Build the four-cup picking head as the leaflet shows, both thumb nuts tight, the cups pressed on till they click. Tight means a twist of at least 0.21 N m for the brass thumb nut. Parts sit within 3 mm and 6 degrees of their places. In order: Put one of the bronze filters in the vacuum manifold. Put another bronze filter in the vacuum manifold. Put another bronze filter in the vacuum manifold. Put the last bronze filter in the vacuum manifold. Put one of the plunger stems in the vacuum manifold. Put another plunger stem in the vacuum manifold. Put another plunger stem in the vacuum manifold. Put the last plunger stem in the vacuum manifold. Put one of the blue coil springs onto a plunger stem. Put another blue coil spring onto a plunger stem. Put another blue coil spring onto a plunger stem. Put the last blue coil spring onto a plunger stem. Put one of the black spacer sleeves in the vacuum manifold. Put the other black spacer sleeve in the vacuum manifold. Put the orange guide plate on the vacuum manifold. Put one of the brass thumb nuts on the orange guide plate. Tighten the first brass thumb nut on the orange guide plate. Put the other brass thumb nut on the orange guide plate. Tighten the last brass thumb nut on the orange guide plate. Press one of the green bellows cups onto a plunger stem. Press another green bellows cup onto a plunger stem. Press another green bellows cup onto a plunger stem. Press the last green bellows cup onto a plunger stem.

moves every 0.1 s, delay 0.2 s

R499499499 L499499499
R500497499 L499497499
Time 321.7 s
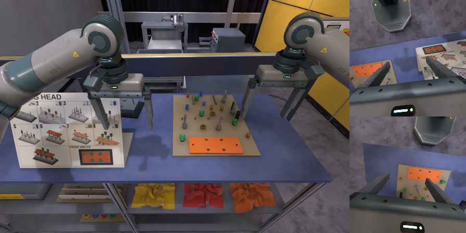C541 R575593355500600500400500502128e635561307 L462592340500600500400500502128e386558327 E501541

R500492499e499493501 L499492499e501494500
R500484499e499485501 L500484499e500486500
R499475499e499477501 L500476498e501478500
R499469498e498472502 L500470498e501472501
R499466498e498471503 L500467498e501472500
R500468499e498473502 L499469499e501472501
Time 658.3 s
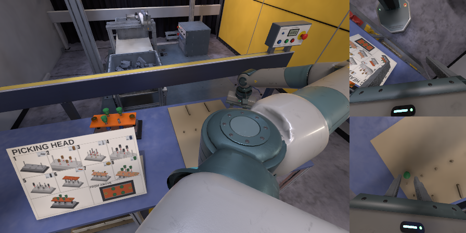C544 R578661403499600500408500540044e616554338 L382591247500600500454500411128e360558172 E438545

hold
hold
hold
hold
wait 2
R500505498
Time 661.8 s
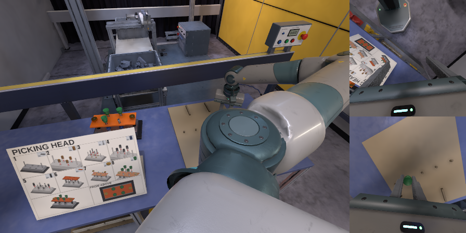C544 R564657402501600500406501533027e612552343 L382592247500600500454500411128e360558172 E438545

R493498498500498500500
R484496498500497500500
R467493497500495500500
R453491496500493500500e483502524
R441490496500491500500e478504530
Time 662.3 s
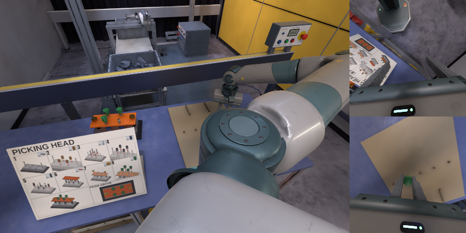C544 R561657402500600500405500531027e612552344 L382591247500600500454500411128e360558172 E438545

R435489496500490500500e472505535
R432489495500490501500e468504537
R432488495500490501500e463505538
R432488495500490501500e461504538
R432488495500490501500e457504538
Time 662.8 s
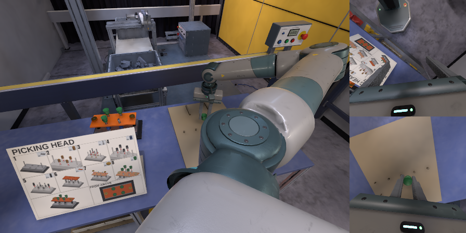C544 R535653401501600500402501518027e602553356 L382591247500600500454500411128e360558172 E438545

R432488494500490500500e453503538
R432488495500490501500e451503536
R433488495500490500500e448503535
R432488495500490501500
R432488495500490501500
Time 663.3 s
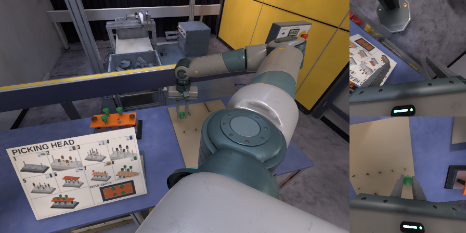C544 R506648399500600500400500503027e585555372 L382591246500600500454500411128e360558172 E438545

R432488495500490501500
R432488495501490500500
R432488495501490500500
R432488495501490500500e434497520
R432488495500490501500e433495516
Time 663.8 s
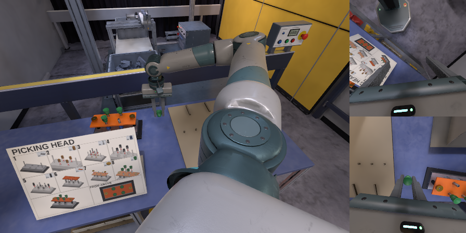C544 R477643398500600500401500488027e561555384 L382591246500600500454500411128e360557172 E438545

R432488495500490501500
R432488495500490501500
R432490495501490501500
R434494495501490501500
R444504495501491500500
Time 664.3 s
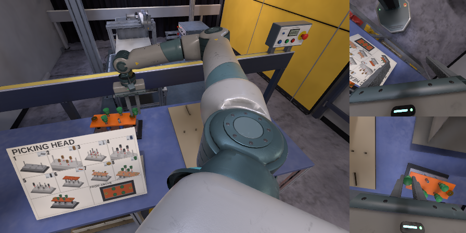C544 R447639396500600499403500474027e534554391 L383591246500600500454500411128e361557172 E438545

R457513496501493500500
R475518497
R490517498
R498510499
R501505499500500501500
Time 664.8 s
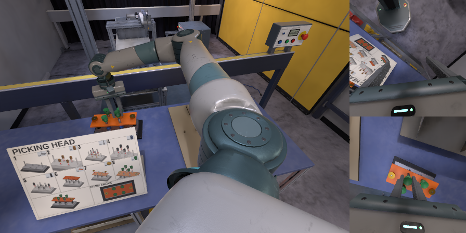C544 R428643395501600500407501464027e512555391 L383591246500600500454500411128e361557172 E438545

hold
hold
hold
hold
R501498498
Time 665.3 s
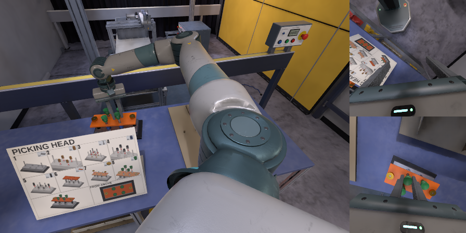C544 R427645395500600500407500464027e511557391 L383591246500600500454500411128e361557172 E438545

hold
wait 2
R501502499
R501505499
R501507499
R500507498
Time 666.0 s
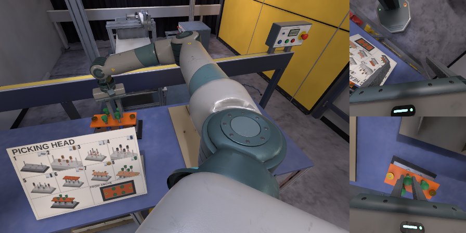C544 R428646395500600500407500464027e511557391 L383591246500600500454500411128e361557172 E438545

R500507498
R501507498
R501506499
R501504499
R500504499
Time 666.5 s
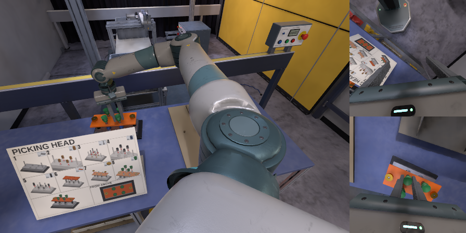C544 R428649395500600500407500464027e510558390 L383591246500600500454500411128e361557172 E438545

hold
hold
R501502499
R501500499
R501498499
R501497499
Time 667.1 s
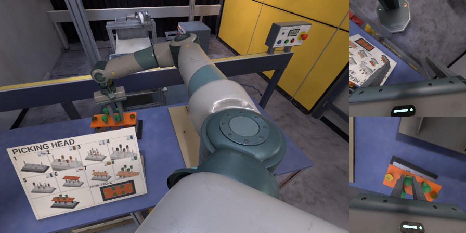C544 R427649395500600500407500464027e509559391 L383591247500600500454500411128e360557172 E438545

hold
hold
hold
hold
R500497498500500500517
hold
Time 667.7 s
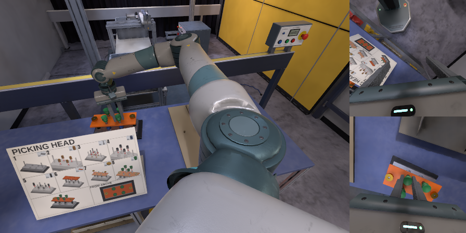C544 R428649395500600500407500464027e510559390 L383591246500600500454500411128e361557172 E438545

hold
hold
R501496499e496495500
R501490499e497494499
R500478499
